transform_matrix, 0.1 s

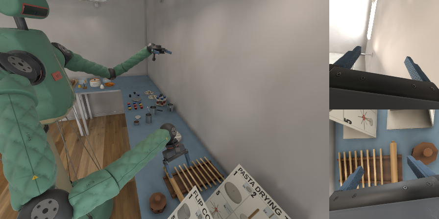R 747 -450 161, 23 -42 -88, -94 -32 -10, 110. L 836 325 624, 35 -94 -7, 94 35 -4, 110. Base. Camera 534 -930 789, 22 85 -48, 97 -23 3
right matrix: 0.242 -0.942 0.235 0.747 -0.850 -0.322 -0.416 -0.450 0.467 -0.099 -0.879 0.161; gripper: 0.110
left matrix: -0.062 0.936 0.346 0.836 0.053 0.349 -0.936 0.325 -0.997 -0.040 -0.071 0.624; gripper: 0.110
base: 0.000 0.000 0.000

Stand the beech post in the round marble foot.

right matrix: 0.182 -0.971 0.156 0.738 -0.839 -0.236 -0.490 -0.448 0.512 -0.042 -0.858 0.133
left matrix: -0.063 0.936 0.346 0.836 0.054 0.349 -0.936 0.326 -0.997 -0.040 -0.072 0.625
